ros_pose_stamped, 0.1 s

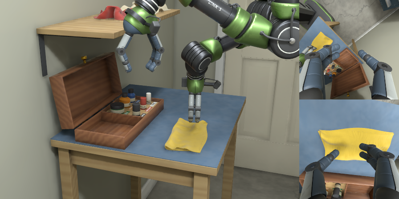R 329 59 74, 0 -1 -100, -20 98 -1, 50, tips 0 -34 145, 12 33 147, -12 33 146. L 421 356 314, 4 0 -100, 74 67 3, 45, tips 0 31 146, 12 -30 146, -12 -31 146. Base. Camera 92 1270 559, 30 -90 -33, -95 -31 0
right_pose: {position: {x: 0.3287, y: 0.0589, z: 0.0738}, orientation: {x: -0.102, y: 0.995, z: -0.005, w: 0.001}}
right_gripper: {position: 0.0497}
right_thumb: {thumb_x: 0.0000, thumb_y: -0.0338, thumb_z: 0.1455}
right_index: {index_x: 0.0115, index_y: 0.0328, index_z: 0.1466}
right_middle: {middle_x: -0.0115, middle_y: 0.0331, middle_z: 0.1463}
left_pose: {position: {x: 0.4214, y: 0.3562, z: 0.3135}, orientation: {x: 0.407, y: 0.913, z: 0.006, w: 0.020}}
left_gripper: {position: 0.0449}
left_thumb: {thumb_x: 0.0000, thumb_y: 0.0314, thumb_z: 0.1457}
left_index: {index_x: 0.0115, index_y: -0.0305, index_z: 0.1463}
left_middle: {middle_x: -0.0115, middle_y: -0.0308, middle_z: 0.1464}
base: {forward: 0.0000, left: 0.0000, turn_left: 0.000}

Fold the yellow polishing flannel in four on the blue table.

right_pose: {position: {x: 0.3283, y: 0.0806, z: 0.0662}, orientation: {x: -0.059, y: 0.998, z: -0.002, w: -0.001}}
right_gripper: {position: 0.0501}
right_thumb: {thumb_x: 0.0000, thumb_y: -0.0341, thumb_z: 0.1455}
right_index: {index_x: 0.0115, index_y: 0.0331, index_z: 0.1466}
right_middle: {middle_x: -0.0115, middle_y: 0.0334, middle_z: 0.1463}
left_pose: {position: {x: 0.4302, y: 0.3707, z: 0.3394}, orientation: {x: 0.383, y: 0.924, z: 0.009, w: 0.022}}
left_gripper: {position: 0.0452}
left_thumb: {thumb_x: 0.0000, thumb_y: 0.0311, thumb_z: 0.1454}
left_index: {index_x: 0.0115, index_y: -0.0303, index_z: 0.1464}
left_middle: {middle_x: -0.0115, middle_y: -0.0309, middle_z: 0.1465}
